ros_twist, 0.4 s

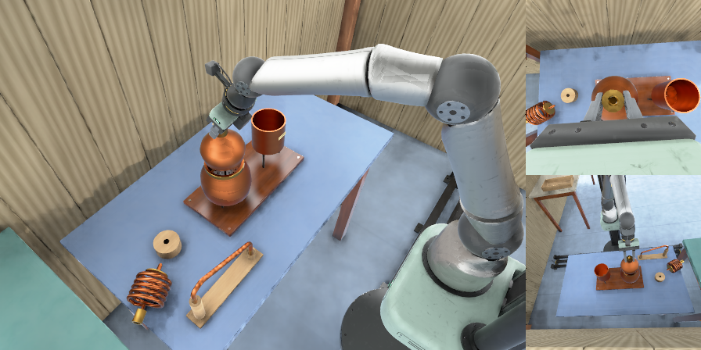R 662 143 1040, 47 1 -88, 3 -100 0, 35. Camera 178 600 1672, 38 -50 -78, -79 -61 1

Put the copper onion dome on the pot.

twist: {linear: {x: -0.002, y: 0.001, z: -0.005}, angular: {x: 0.00, y: 0.00, z: 0.00}}
gripper: {position: 0.000}
